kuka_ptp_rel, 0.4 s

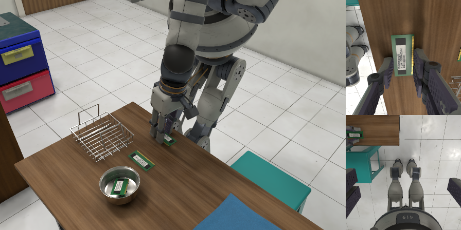R joints 157 7 85 81 134 98 -105, 342 19 316, 0 0 -100, 0 -100 0, 120. L joints 161 -1 -7 118 37 -24 -132, 388 214 21, 4 -16 -99, 100 -5 5, 29. Torso joints 377. Camera 800 634 553, -57 -53 -63, -70 71 3

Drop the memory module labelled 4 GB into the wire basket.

R: PTP_REL {A1 0.15, A2 -0.01, A3 0.07, A4 -0.12, A5 0.03, A6 0.13, A7 -0.02}
L: PTP_REL {A1 7.89, A2 -3.42, A3 -2.64, A4 -3.69, A5 -2.23, A6 -12.94, A7 1.84}
L: GRIP(23.1)
